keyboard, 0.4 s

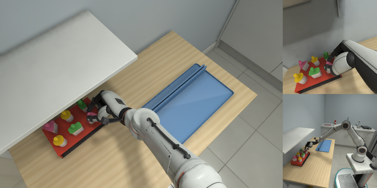R -227 710 274, -73 67 -12, -16 0 99, 5, tips 26 47 176, 24 83 178, 9 63 92, -14 61 82, -31 59 74. Base. Camera 839, -2 89 46, 100 2 0

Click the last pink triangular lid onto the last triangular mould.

> d64 r53 s5 e3 z32 thumb -4 -23 0 index -1 22 0 middle -1 0 9 ring 0 -4 8 little -1 -1 6
